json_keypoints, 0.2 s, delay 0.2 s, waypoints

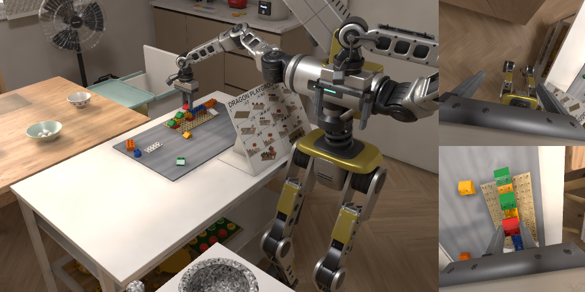R -2 -720 98, 0 1 -100, -1 -100 -1, 30. L 309 146 446, 0 0 -100, 0 -100 0, 110. Base. Camera 1193 533 924, -64 -57 -52, -66 75 -1
{"right": {"points": [-2.5, -720.9, 218.4, -1.9, -694.7, 98.6, -2.6, -745.0, 98.2]}, "left": {"points": [308.5, 146.5, 565.6, 308.6, 81.3, 445.7, 308.6, 211.3, 445.6]}, "base": [0.0, 0.0, 0.000]}

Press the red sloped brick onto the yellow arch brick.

{"right": {"points": [-2.0, -723.2, 201.3, -2.0, -712.9, 81.3, -2.2, -732.9, 81.2]}, "left": {"points": [308.7, 145.7, 565.6, 308.8, 80.6, 445.6, 308.7, 210.6, 445.5]}, "base": [0.6, 0.1, 0.001]}
